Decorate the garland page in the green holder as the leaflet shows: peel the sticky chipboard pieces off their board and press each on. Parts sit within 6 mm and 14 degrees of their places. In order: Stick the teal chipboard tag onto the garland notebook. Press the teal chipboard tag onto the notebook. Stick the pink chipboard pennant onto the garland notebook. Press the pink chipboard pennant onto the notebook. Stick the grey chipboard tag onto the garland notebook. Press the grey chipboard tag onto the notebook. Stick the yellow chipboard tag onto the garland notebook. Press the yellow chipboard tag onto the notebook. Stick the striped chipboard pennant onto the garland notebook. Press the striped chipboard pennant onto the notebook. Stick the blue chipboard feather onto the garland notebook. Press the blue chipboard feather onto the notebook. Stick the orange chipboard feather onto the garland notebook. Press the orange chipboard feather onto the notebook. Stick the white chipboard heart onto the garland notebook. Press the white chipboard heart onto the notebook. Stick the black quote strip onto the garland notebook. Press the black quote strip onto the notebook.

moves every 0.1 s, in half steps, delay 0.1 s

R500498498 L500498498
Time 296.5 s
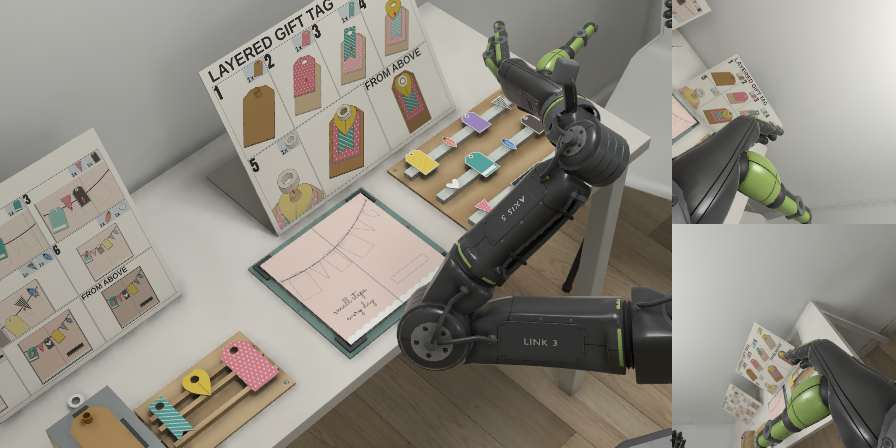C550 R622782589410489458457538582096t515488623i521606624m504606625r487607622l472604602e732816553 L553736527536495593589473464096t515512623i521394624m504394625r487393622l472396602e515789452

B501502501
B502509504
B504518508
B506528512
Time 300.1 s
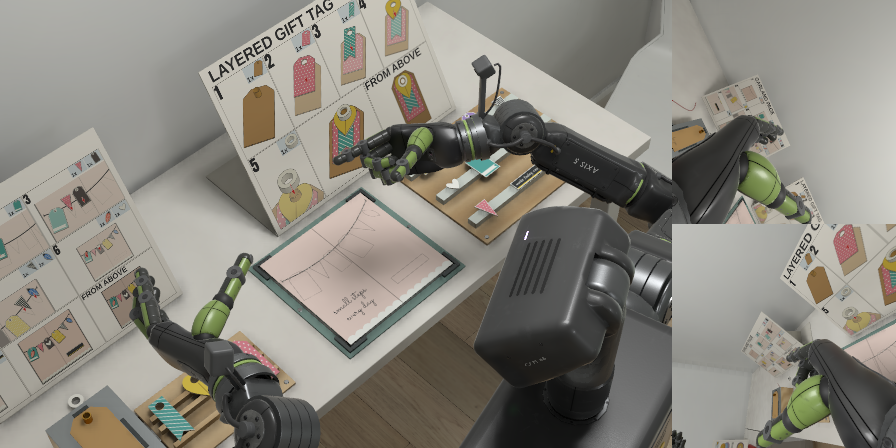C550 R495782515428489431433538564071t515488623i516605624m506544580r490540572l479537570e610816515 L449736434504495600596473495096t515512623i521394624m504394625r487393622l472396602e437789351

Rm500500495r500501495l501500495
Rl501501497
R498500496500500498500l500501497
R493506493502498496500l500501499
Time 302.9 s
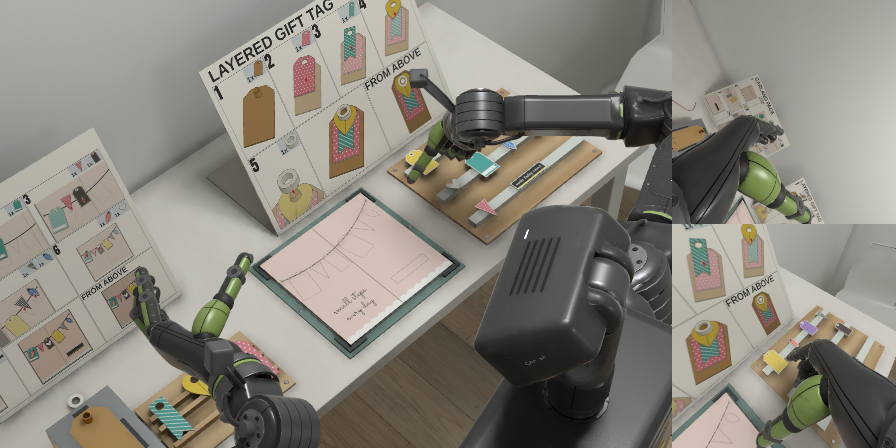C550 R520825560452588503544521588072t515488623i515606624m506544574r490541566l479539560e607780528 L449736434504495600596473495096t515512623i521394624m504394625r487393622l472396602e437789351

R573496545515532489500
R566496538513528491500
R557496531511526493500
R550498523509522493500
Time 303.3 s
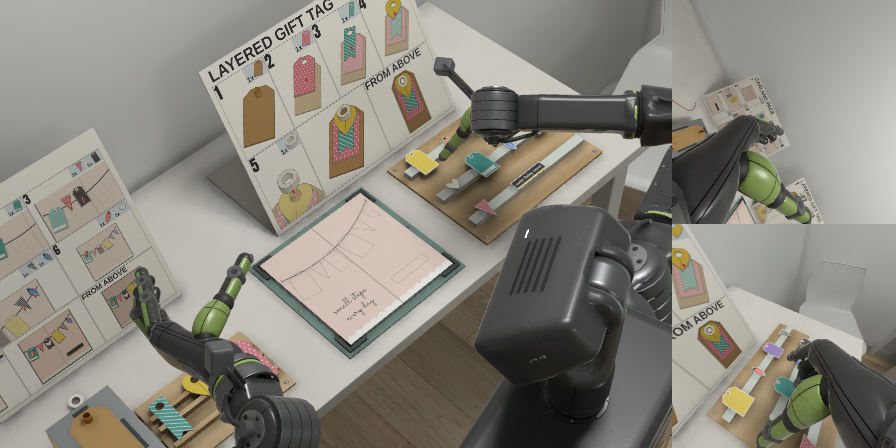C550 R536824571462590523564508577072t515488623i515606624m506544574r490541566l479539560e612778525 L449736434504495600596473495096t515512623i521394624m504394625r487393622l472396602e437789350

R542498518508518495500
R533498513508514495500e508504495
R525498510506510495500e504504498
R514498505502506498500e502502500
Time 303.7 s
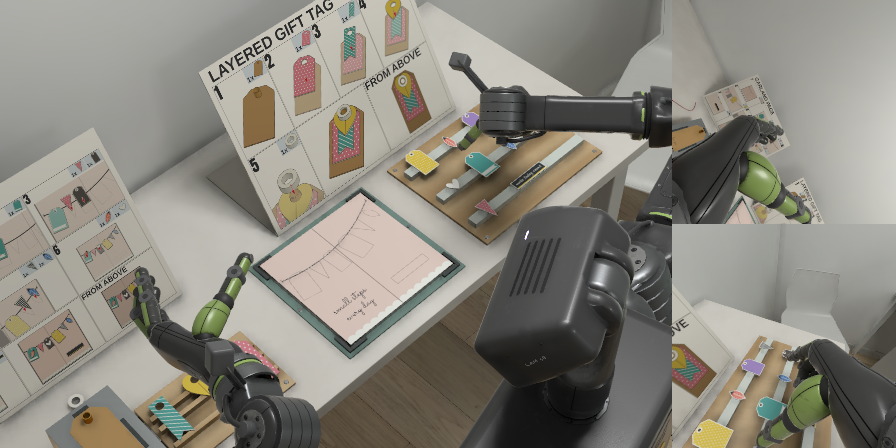C550 R545825575469589532573501568072t515488623i515606624m506544574r490541566l479539560e615778524 L449736434504495600596473495096t515512623i521394624m504394625r487393622l472396602e437789351

R506496501502504500500e500498500
R502498498e500500500
Re500500500
hold
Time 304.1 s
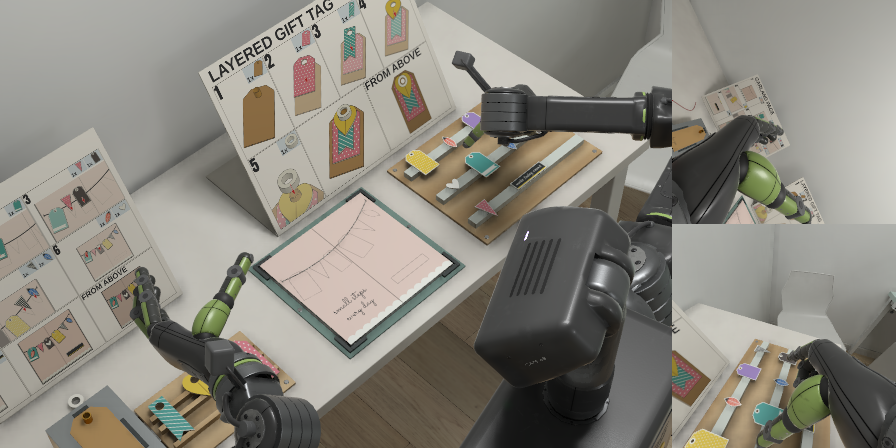C550 R546825576470589534575500566072t515488623i515606624m506544574r490541566l479539560e615778523 L449736434504495600596473495096t515512623i521394624m504394625r487393622l472396602e437789351

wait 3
R500494496
hold
hold
R500500498t500501500i500499500
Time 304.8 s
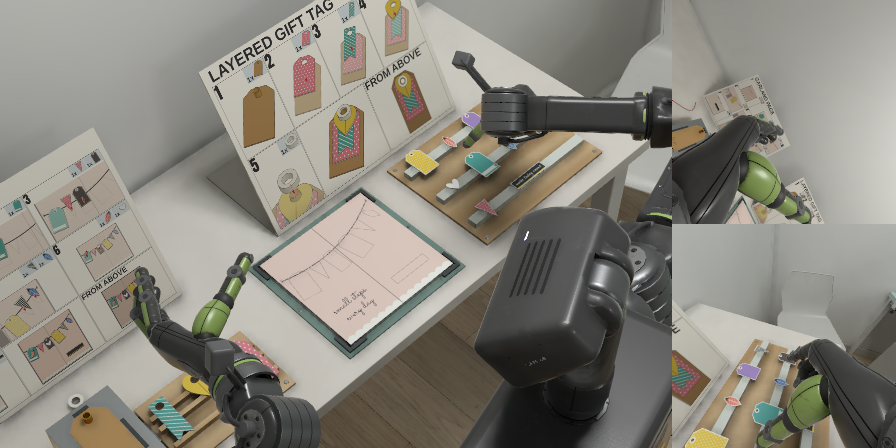C550 R546824576470589534575500566072t515488623i515606624m506544574r490541566l479539560e615778523 L449736434504495600596473495096t515512623i521394624m504394625r487393622l472396602e437789351

R496512496t500512501i500489501
R494528497t500512501i500488501
R494538497500498500500t500513499i500485495
R491540495t500511493i500486487
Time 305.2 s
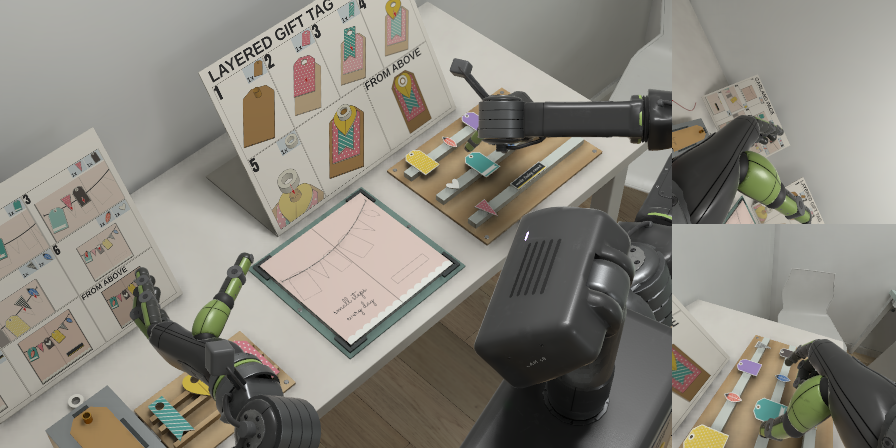C550 R546829576470589534575500567055t515499624i515594625m506544574r490541566l479539560e615778524 L449736434504495600596473495096t515512623i521394624m504394625r487393622l472396602e437789351

R491542495t500513486i500486484
R491542495500498500500t501511485i500496493
R493538495t500504491i500497495
R494530497t499502498i500499499
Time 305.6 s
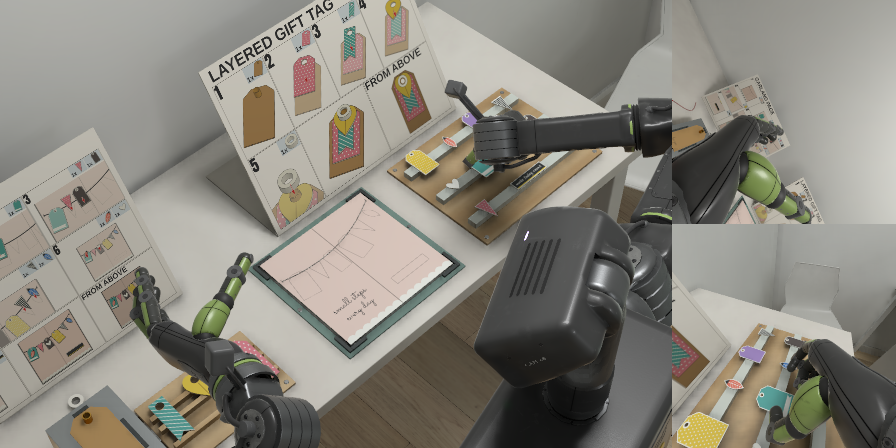C550 R544839575469589533574500568032t516514610i515579611m506544574r490541566l479539560e612780525 L449736434504495600596473495096t515512623i521394624m504394625r487393622l472396602e437789351

R496516496t500507500i501492498m500500498r500500498l500500498
Rt500503499i500498499m501500500r500500499l500500499
Rt501509498i501493498m501500498r500500498l500500498
Rt501498498i500504499m500500501r500500501l500500501
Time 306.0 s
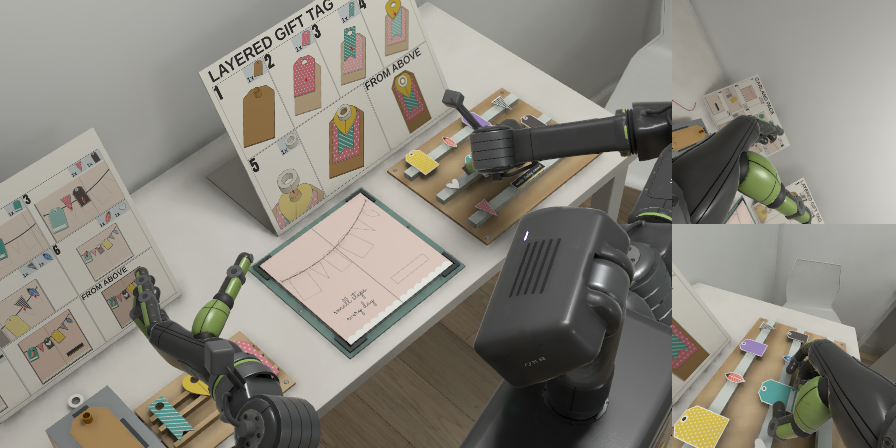C550 R543842575469589533574500568025t516519608i516574608m506543573r490540565l479539559e611782526 L449736434504495600596473495096t515512623i521394624m504394625r487393622l472396602e437789351

R502498498t500497499
R498506500500498500500
R494514501
R494518499
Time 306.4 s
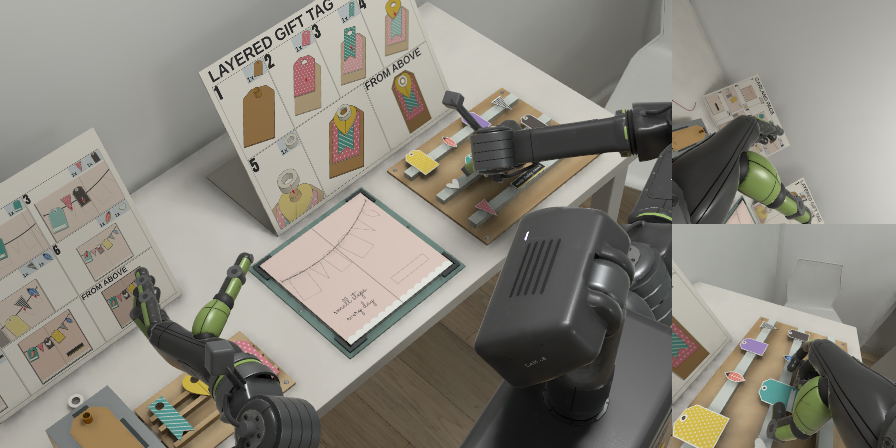C550 R543843575469589533573500568028t516517607i516577608m506544574r490540566l479539560e611782526 L449736434504495600596473495096t515512623i521394624m504394625r487393622l472396602e437789351

R498518498
R498518498
R498514498
R500506498
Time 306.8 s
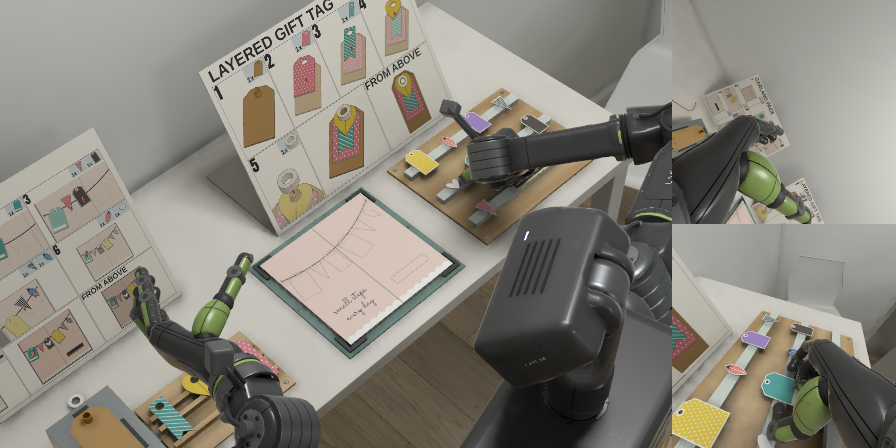C550 R542848575469589533573500568028t516517607i516578608m506544574r490540566l479539560e609783527 L449736434504495600596473495096t515512623i521394624m504394625r487393622l472396602e437789351

R502504498
Rt499499500
hold
Ri499500500
R500500498
R498498498500500500500t499498500
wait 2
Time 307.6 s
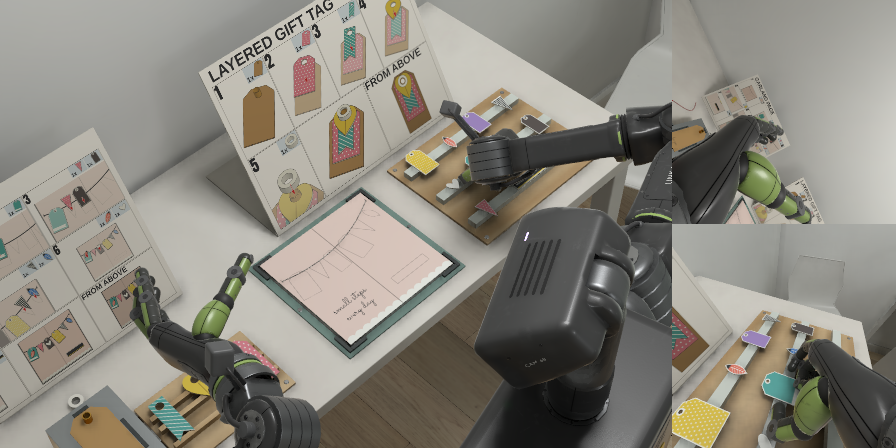C550 R542848575469589533573500568029t516517607i516577607m506544574r490540566l479539560e609783527 L449736434504495600596473495096t515512623i521394624m504394625r487393622l472396602e437789351

R500500496
hold
Rt500504500i500495500
hold
Ri501495500
Rt501504500i501495500
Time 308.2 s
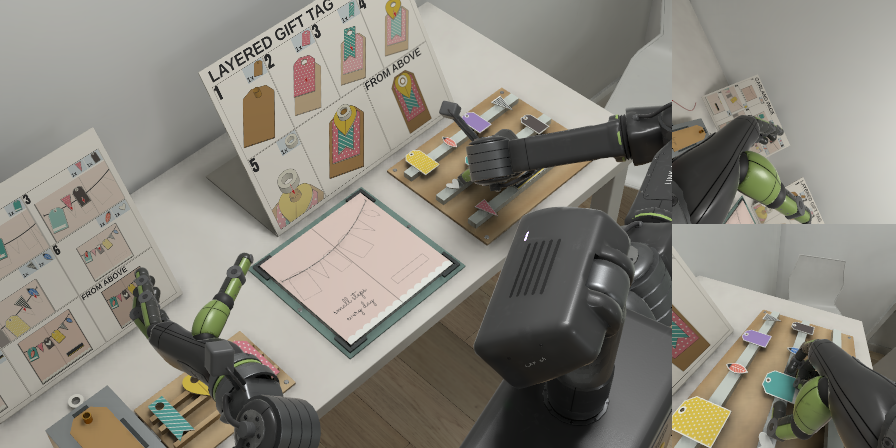C550 R542848575469589533573500568024t516519607i516573607m506544574r490540566l479539560e609783527 L449736434504495600596473495096t515512623i521394624m504394625r487393622l472396602e437789351

Ri501495500
Ri500495500
Rt500502500i500501500
Rt500503500
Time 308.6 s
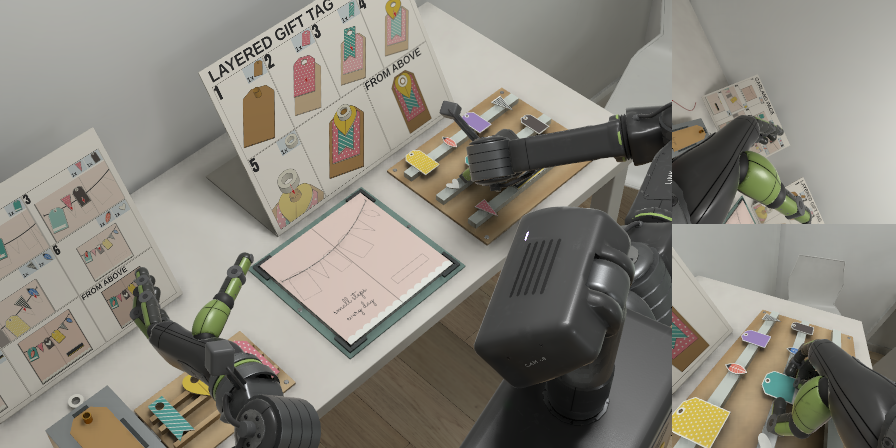C550 R542848575469589533573500568018t517523607i517569608m506544574r490540566l479539560e609783527 L449736434504495600596473495096t515512623i521394624m504394625r487393622l472396602e437789351

Rt500504500
Rt500504500
Rt499500500i500499500
Rt500502499i500496499m500500498r500500498l500500499
Rm500500497r500500497l501500497
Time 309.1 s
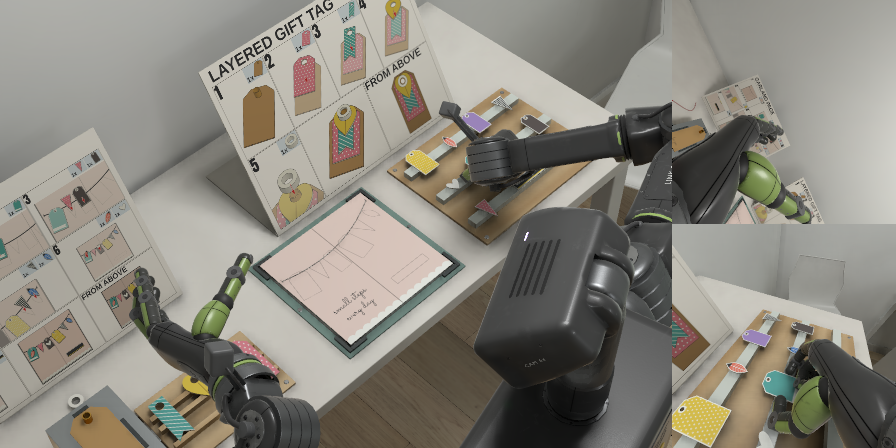C550 R542848575469589533573500568017t517525607i517571608m506544574r490540566l479539560e609783527 L449736434504495600596473495096t515512623i521394624m504394625r487393622l472396602e437789351

Rt500503499m500500497
Rm500500497r500500497l501500497
Rt500502499i500498500m500500497r500500497
Rm500500497l500501498
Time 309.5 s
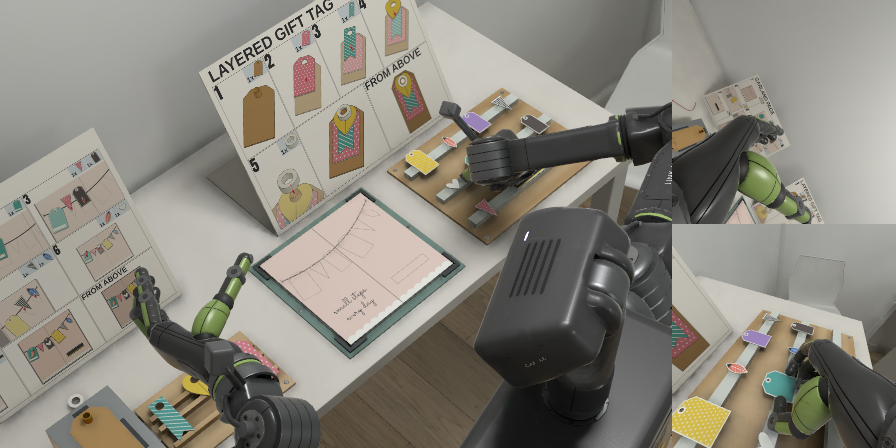C550 R542848575469589533573500568017t517524607i517570607m506544570r490540562l479539556e609783527 L449736434504495600596473495096t515512623i521394624m504394625r487393622l472396602e437789351

Rr500501499
Rt500503499
R500496498
R500494498
R500490498
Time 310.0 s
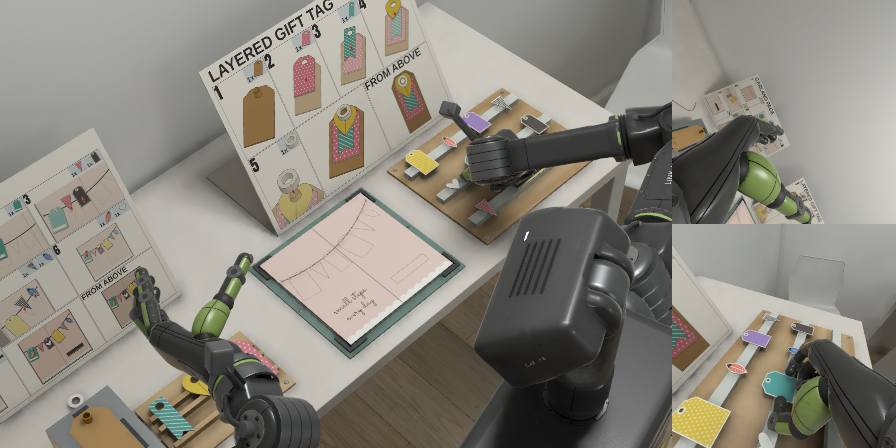C550 R542848575469589533573500568017t517524606i517570608m506544568r491541561l479540555e609783527 L449736434504495600596473495096t515512623i521394624m504394625r487393622l472396602e437789351

R500486498
R498482498
R489476489
R476472478
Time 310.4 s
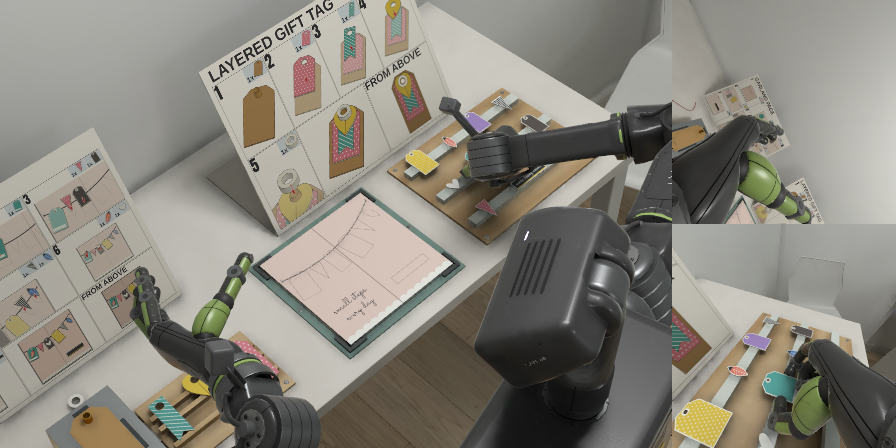C550 R541845575469589533573500568017t517525606i517570608m506544568r491541561l479540555e609783526 L449736434504495600596473495096t515512623i521394624m504394625r487393622l472396602e437789351

R456474462500502500500
R441480449500504500500
R428490440500506500500
R422496435500508500500
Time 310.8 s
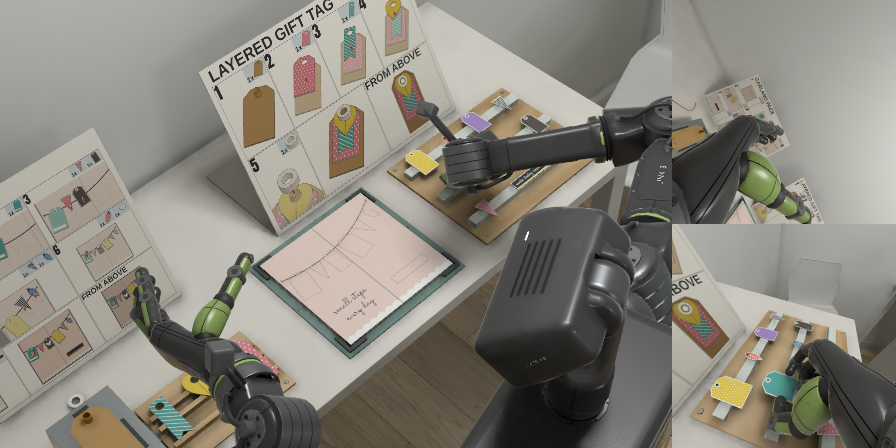C550 R531840566469589534574500567017t517525606i517570608m506544568r491541561l479540555e603786529 L449736434504495600596473495096t515512623i521394624m504394625r487393622l472396602e437789351

R421500433500508500500e405532517
R421500433500508500500e403520513
R421500433500506500500e396506508
R421500433500506500500e392482504
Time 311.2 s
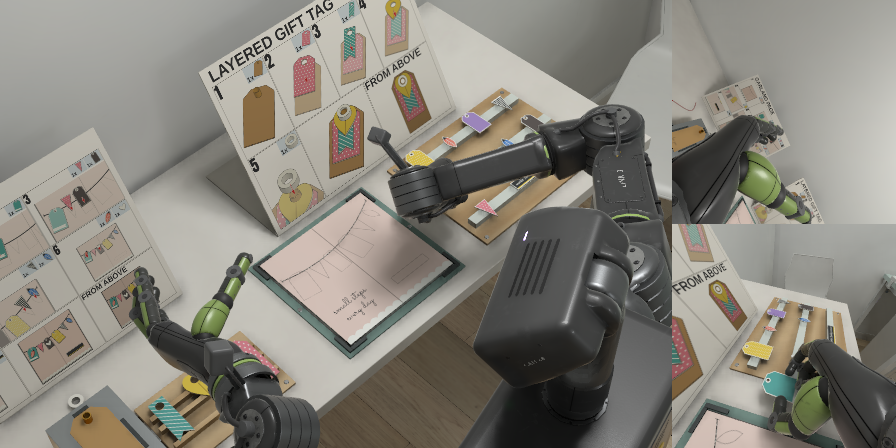C550 R513841552471589535578500562017t517525606i517570608m506544568r491541561l479540555e582793533 L448736434504495600596473495096t515512623i521394624m504394625r487393622l472396602e437789351

R421498433500508500500e383460497
R423498433500508500500e382454487
R424498435500508500500e387464476
R424500435498506500500e390468466
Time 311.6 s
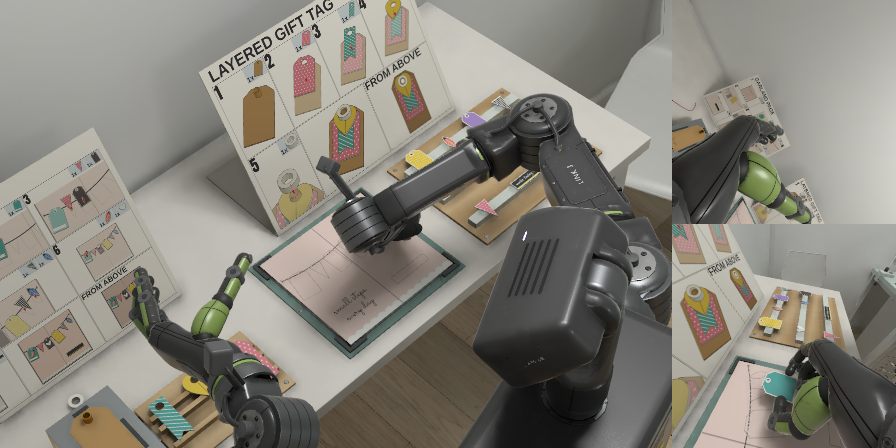C550 R495841537474589537582500558017t517525606i517570608m506544568r491541561l479540555e557786533 L448736434504495600596473495096t515512623i521394624m504394625r487393622l472396602e437789351

R423502433498506500500e398466459
R426504435500506500500e399466449
R434508442500504500500e413468446 Le502498498
R443512451e429472448
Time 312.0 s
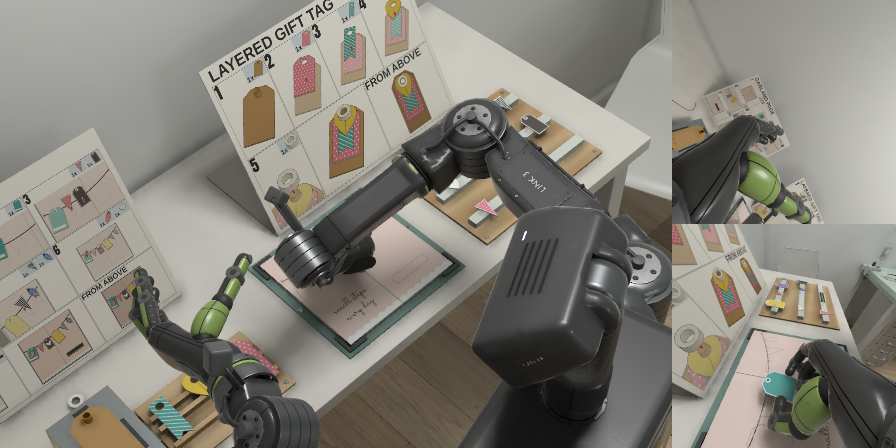C550 R478842523476589539584500554017t517525606i517570608m506544568r491541561l479540555e534779524 L448736434504495600596473495096t515512623i521394624m504394625r487393622l472396602e437789351

R456514462e448482457
R469512473498500500500e463486465
R487506485
hold
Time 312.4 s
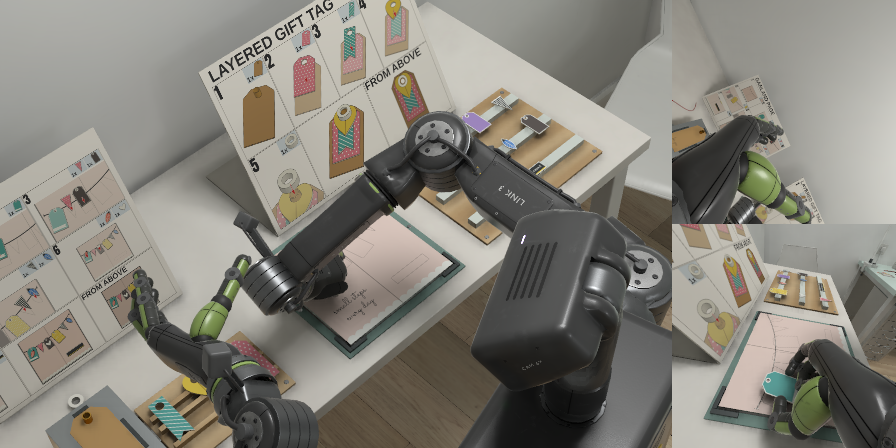C550 R469845516476589538585500553017t517525606i517570608m506544568r491541561l479540555e521775514 L448736434504495600596473495096t515512623i521394624m504394625r487393622l472396602e437789351

hold
R502500502
hold
hold
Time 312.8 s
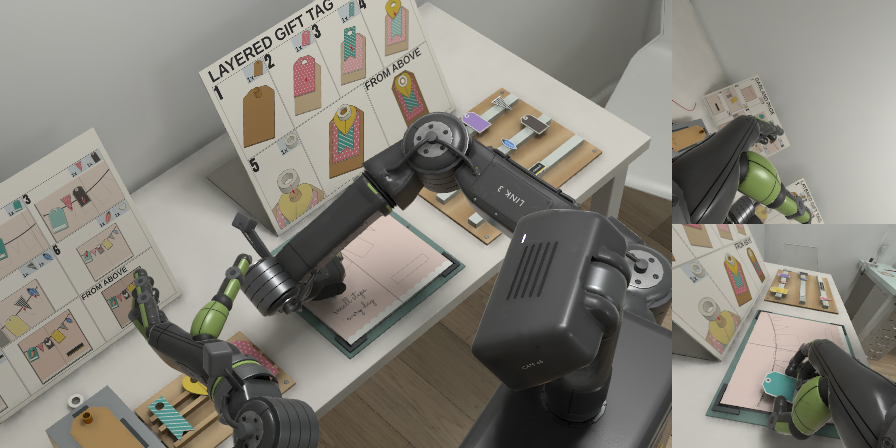C550 R469846516476589538585500553017t517525606i517570608m506544568r491541561l479540555e520774513 L448736434504495600596473495096t515512623i521394624m504394625r487393622l472396602e437789351

R500506498
R496514496500498500500e491498491
R496518498e489498489
R498516498500498502500e491496491
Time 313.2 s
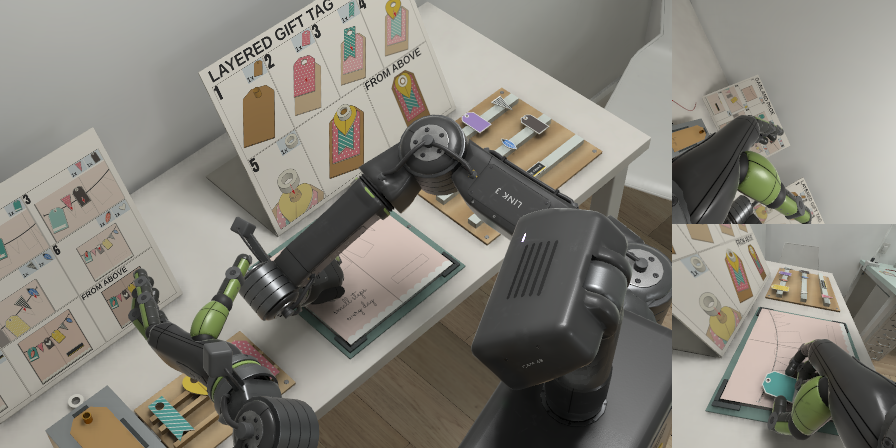C550 R468848515476589538584500554017t517525606i517570608m506544568r491541561l479540555e519775512 L448736434504495600596473495096t515512623i521394624m504394625r487393622l472396602e437789351

hold
R502500500
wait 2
Rt500501500i500499499
R502498500t500499500i500499500
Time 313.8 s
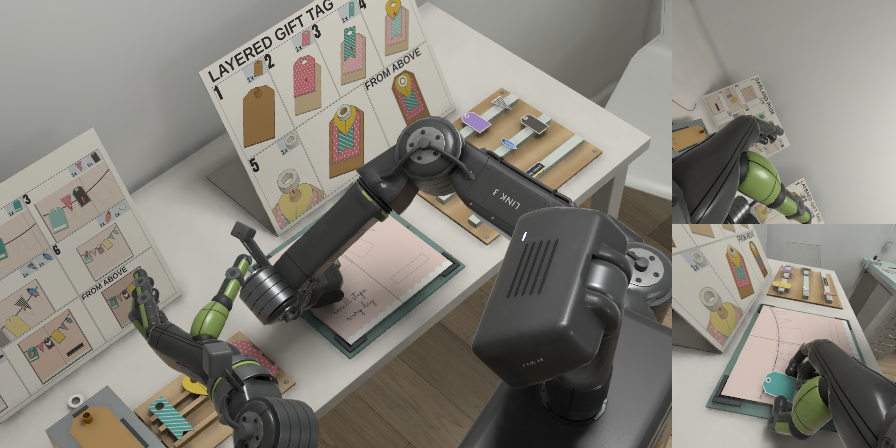C550 R467849515475589538584500554017t517525606i517570608m506544568r491541561l479540555e518774511 L448736434504495600596473495096t515512623i521394624m504394625r487393622l472396602e437789350

Rt500498500i500502500
R502496500t499495501i499505500
R502492500t499494500i499507500m500500502r500500501l500500501
R502488500m500500504r500500502l500499502
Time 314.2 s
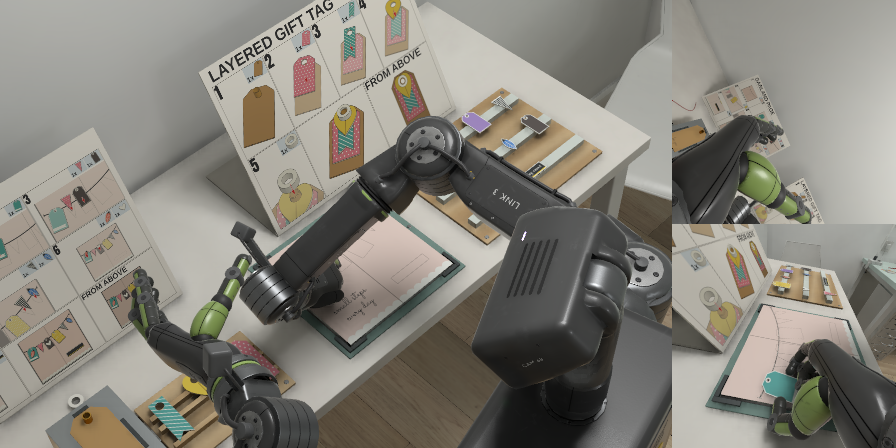C550 R467849515475589538584500555020t517522606i517572607m506544568r491541561l479540555e518774511 L448736434504495600596473495096t515512623i521394624m504394625r487393622l472396602e437789350

R494482497494500503500i500502500m500500505r500499503l500499504
R485478491488500505500t500499500m500500504r500499503l500499503
R475484488481502510500
R468496485477502512500r499500502l500500501
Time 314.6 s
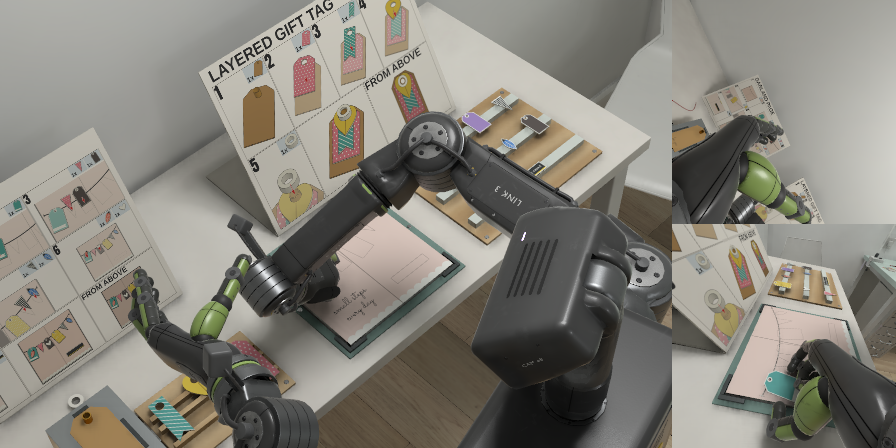C550 R465846514473590534584504554027t516518606i516577607m506543573r491540564l479539558e518772511 L448736434504495600596473495096t515512623i521394624m504394625r487393622l472396602e437789350

R479510490485500509500m500500501
R493520495
R500516498r500500501
hold
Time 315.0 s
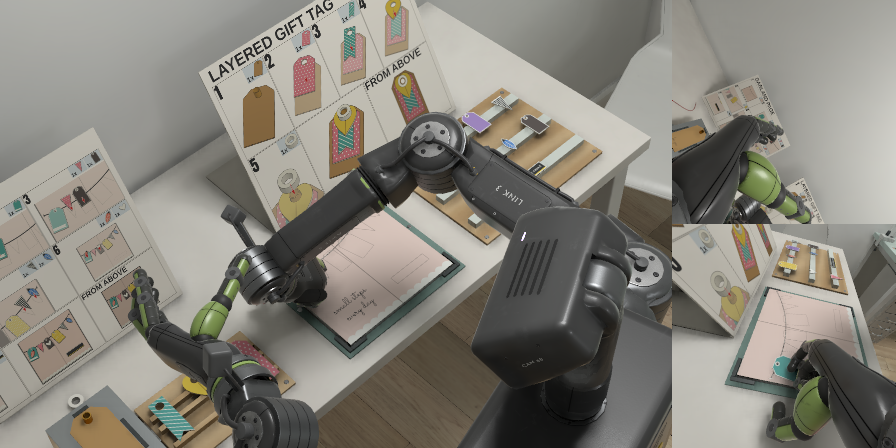C550 R460848512468591525584515553027t516518606i517576607m506543574r490540566l478539559e519774512 L448736434504495600596473495096t515512623i521394624m504394625r487393622l472396602e437789351

R502506500
Ri499500502
R504502500t500505500i499496502
R510490503i500496502
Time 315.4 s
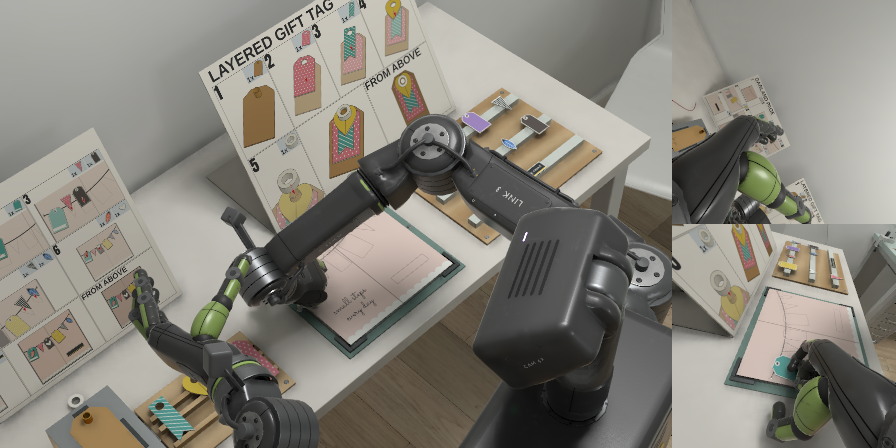C550 R461848512468591525584515553027t516518606i517576606m506543574r490540566l478539559e518774511 L448736434504495600596473495096t515512623i521394624m504394625r487393622l472396602e437789351

R521474510i500496501
R544462522498498500500i501495500
R565464530496498498500t501501500i501495500
R578476539495496494500
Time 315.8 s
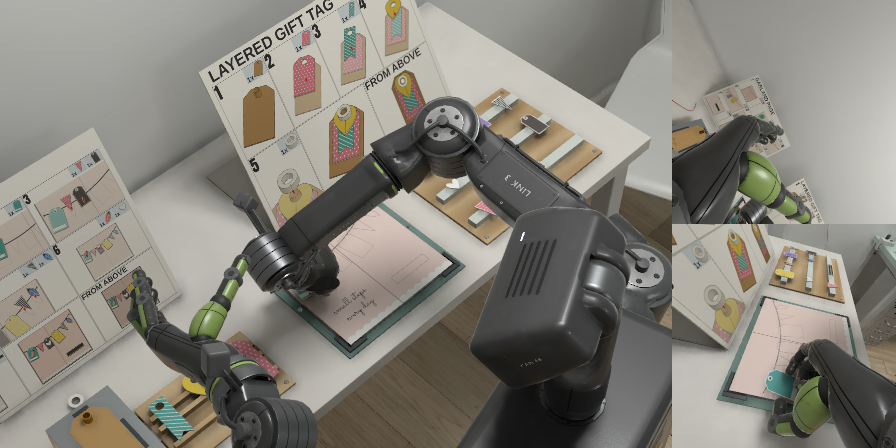C550 R467843515468592523583515554019t516523606i517570608m506543574r490540566l478539559e523770516 L448736434504495600596473495096t515512623i521394624m504394625r487393622l472396602e437789350

R587486544495492488500t501503500i500499500
R589494546495492486500t500503499i500496498r500500499
R589498546493492487500t500503500i499500500r500501500
R588500544493492487500t500502499i500497499m500500499r500500499
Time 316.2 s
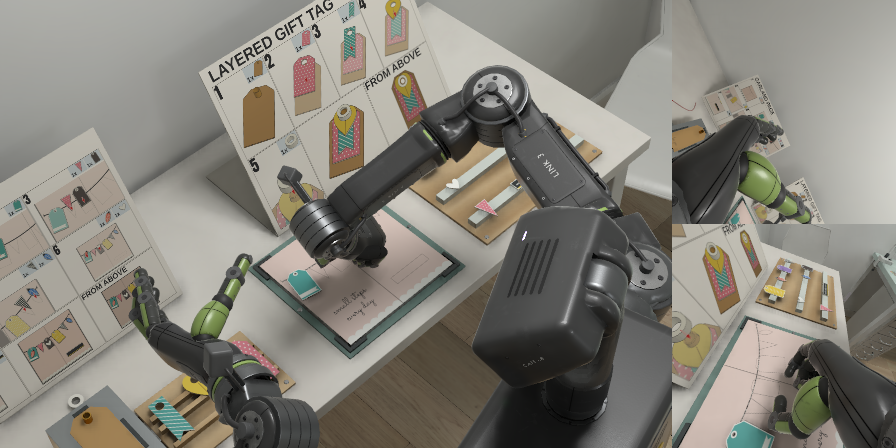C550 R486840524474595518581512557014t517526606i517566607m506543574r490540566l478539559e540767526 L448736434504495600596473495096t515512623i521394624m504394625r487393622l472396602e437789350

R588498544495492486500t500500501i500502501m500500501r500500501
R588498544495492486500
R587498544495492486500m500500501e584492516
R587498544495492486500
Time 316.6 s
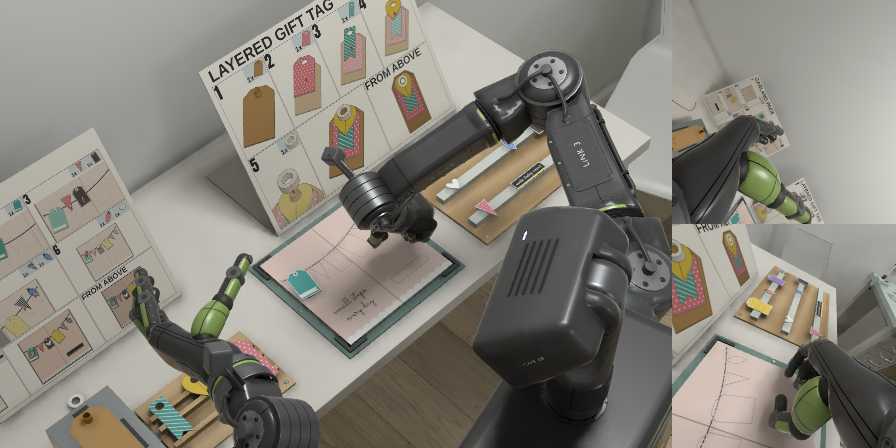C550 R506840533482598511578507562014t517526607i517567608m506543575r490540566l478539559e559766532 L448736434504495600596473495096t515512623i521394624m504394625r487393622l472396602e437789350

R586498542495492486500
R588500542495494486500
R586502542497494488500
R578506539497496490500
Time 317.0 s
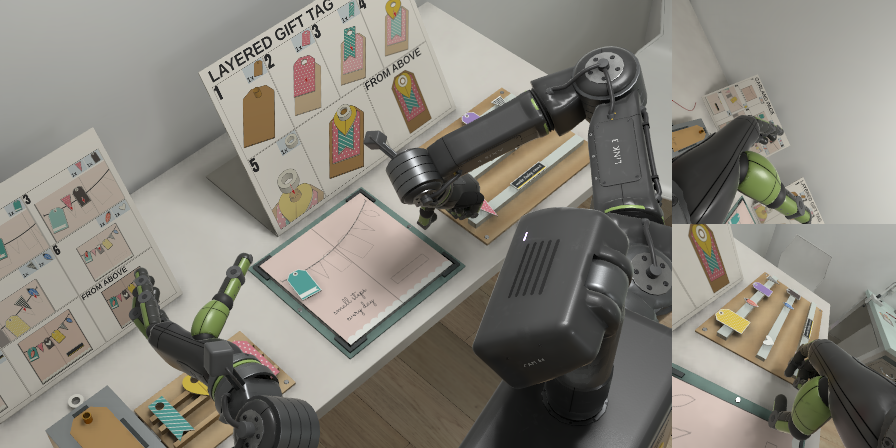C550 R526841543491599506575502566014t517526607i517568608m506543575r490540567l478539559e578767534 L448736434504495600596473495096t515512623i521394624m504394625r487393622l472396602e437789351

R567510532499498494500
R553512525
R540510518
R523506510
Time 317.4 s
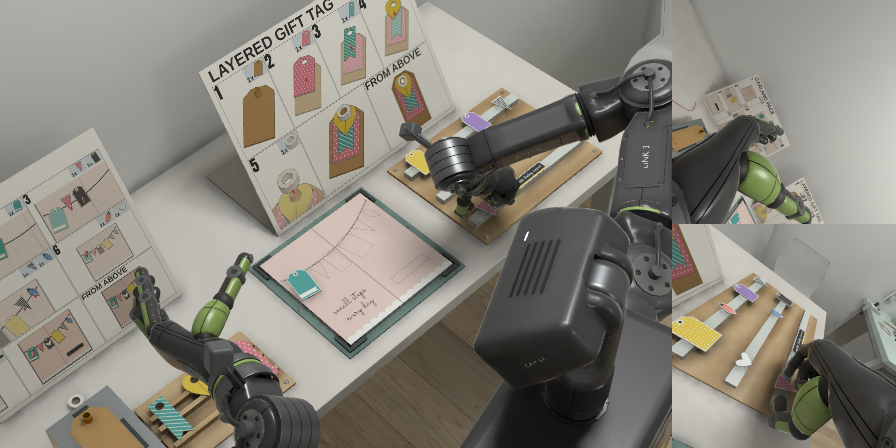C550 R539843550495600505573501568014t517526607i517568608m506543575r490540567l478539559e594772532 L449736434504495600596473495096t515512623i521394624m504394625r487393622l472396602e437789351

hold
hold
hold
R500506498502498498500
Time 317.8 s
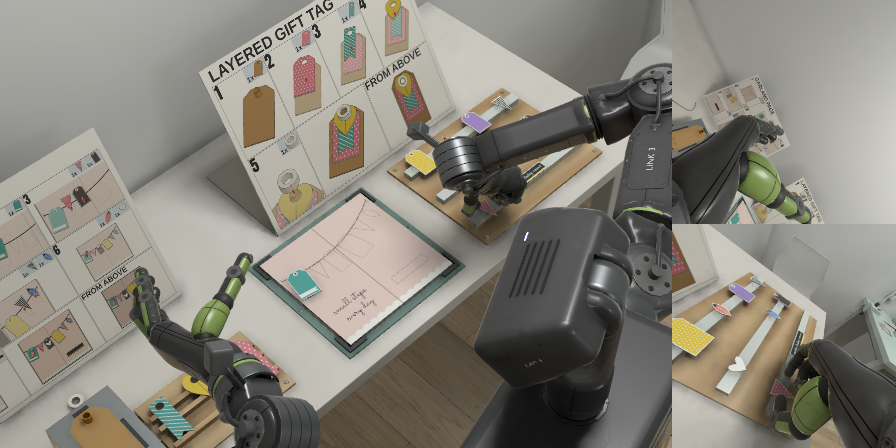C550 R541844551495600505574500568014t517526607i517568608m506543575r490540567l478539559e597773531 L448736434504495600596473495096t515512623i521394624m504394625r487393622l472396602e437789351

R498516498
R498520498e488510503
R500518498e496514502
R502510498
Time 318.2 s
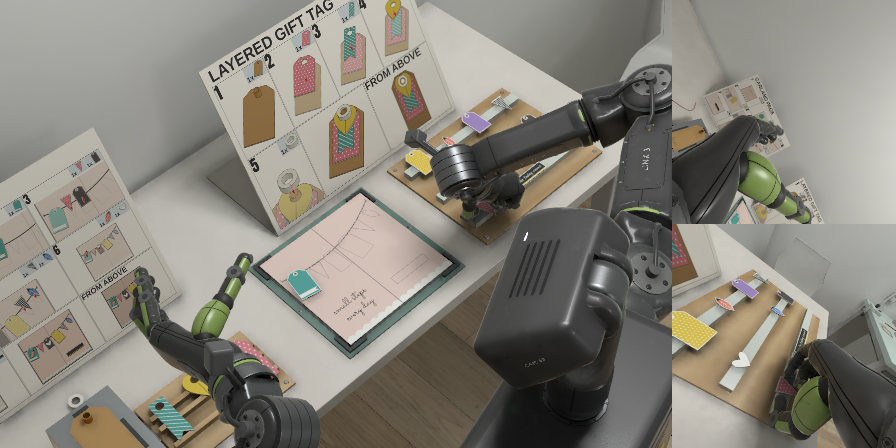C550 R541848551496600506573499568014t517526607i517568608m506543575r490540567l478539559e595774532 L448736434504495600596473495096t515512623i521394624m504394625r487393622l472396602e437789351

R502506500500500498500
R502504500
hold
R502504500500500500500i499500500
R502502500
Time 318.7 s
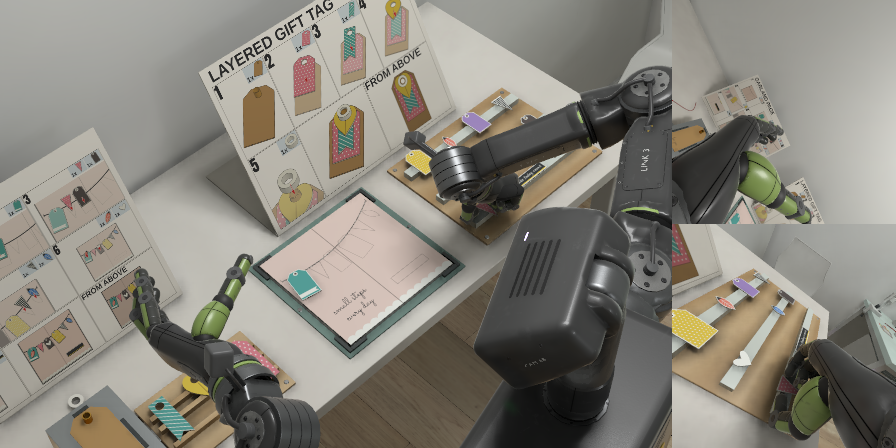C550 R541848551496600506573499569014t517527606i517568608m506543575r490540567l478539559e595775532 L449736434504495600596473495096t515512623i521394624m504394625r487393622l472396602e437789350

R502498500
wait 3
Rt501505500i501495500
hold
Ri501495500
Ri500496500
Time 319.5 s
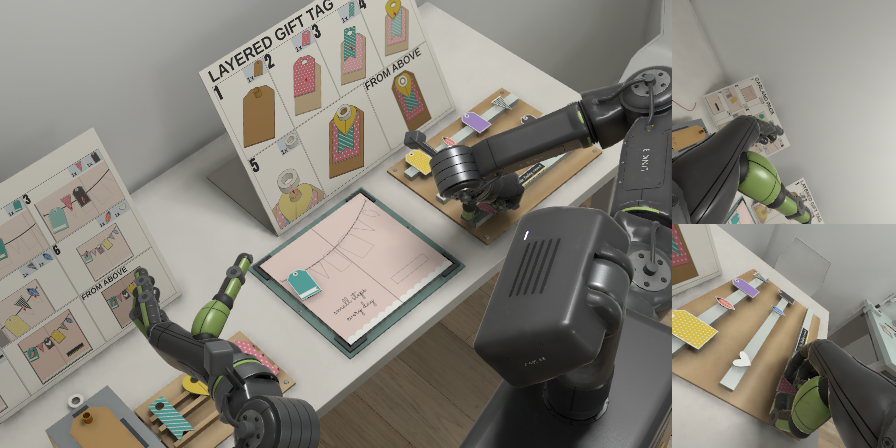C550 R541848551496600506573499569009t518529606i518564608m506543575r490540567l478539559e595775532 L448736434504495600596473495096t515512623i521394624m504394625r487393622l472396602e437789351

Rt500501500i499500500
Rt500498499i500499499r500500499
Rt500500499i501497498m500500498r500500498l501500499
Rt500501499i501496498m500500497r500500497l501500497
Rt500502499i501496499m500500497r500500497
Rt500502499i500496499m500500497r500500497l501500497
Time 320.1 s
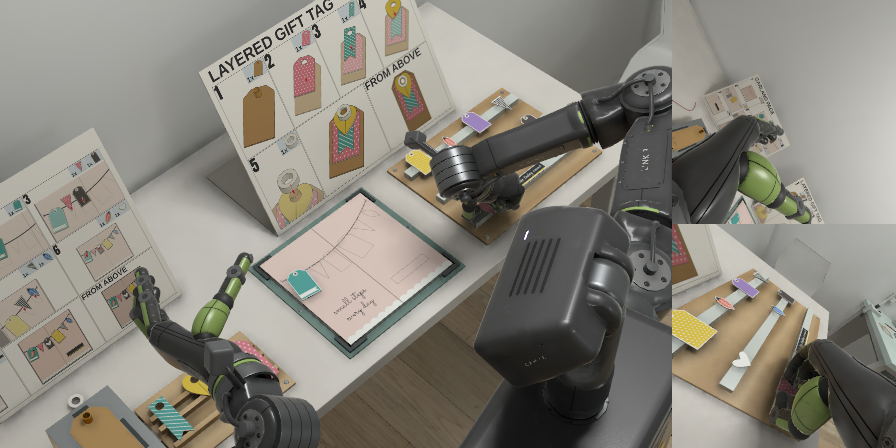C550 R541848551496600506573499568007t518530606i518562607m506543573r490540565l479539558e595775532 L449736434504495600596473495096t515512623i521394624m504394625r487393622l472396602e437789351

Rt500501500i500497500m500500497r500500497
Rm500500497l500501499
Rr500501498
Rm500501498l500501499
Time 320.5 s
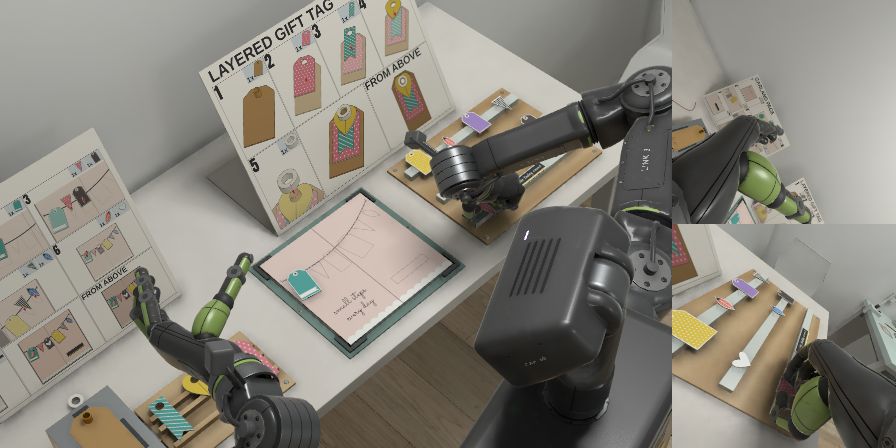C550 R541848551496600506573499568006t518531606i518562608m506543569r490540561l479539555e595775532 L449736434504495600596473495096t515512623i521394624m504394625r487393622l472396602e437789351

Rt500501499i501496499r500501499
Ri501496498m500501498r500501498
Rt500502498i501495498l500501499
hold
Rt500502499
R500498498
R500494498
R500488498
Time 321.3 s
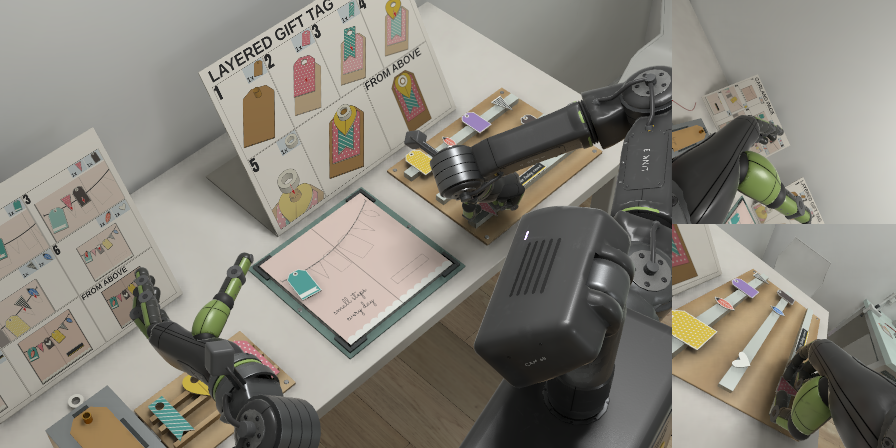C550 R541848551496600506573499569007t518531607i518561607m506545566r490542559l478541553e595775532 L449736434504495600596473495096t515512623i521394624m504394625r487393622l472396602e437789350

R500484498
R500486498
R502492498
R502496498
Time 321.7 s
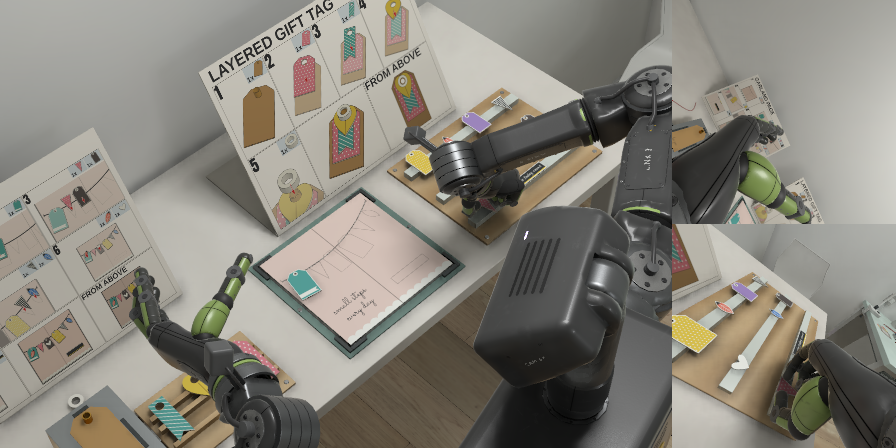C550 R541845551496600506573499569007t518531607i518561608m506545566r490542559l478541553e596774532 L448736434504495600596473495096t515512623i521394624m504394625r487393622l472396602e437789350

hold
hold
R481492490
R460488482
R439490474
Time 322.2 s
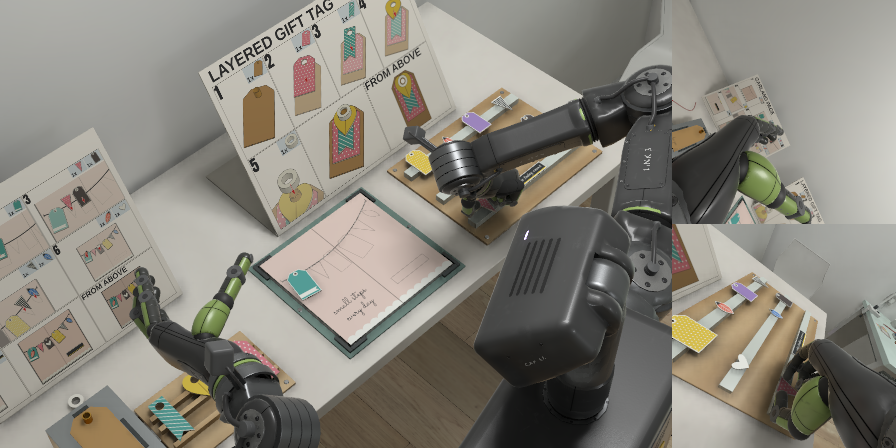C550 R539845550496600506573499569007t518531607i518561608m506545566r490542559l478541553e594774532 L449736434504495600596473495096t515512623i521394624m504394625r487393622l472396602e437789350

R427494467500502500500
R414494462
R410496460500502500500e391486498
R408498460500504500500
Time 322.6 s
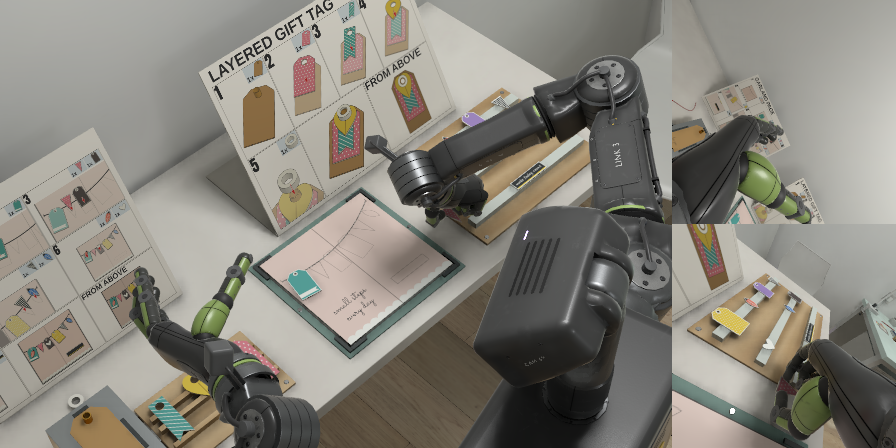C550 R523844544496600506573499568006t518531607i518561608m506545566r490542559l478541553e577771534 L448736434504495600596473495096t515512623i521394624m504394625r487393622l472396602e437789351

R410498460
R410498460500502502500
R410496460500502502500
R410498460500502500500
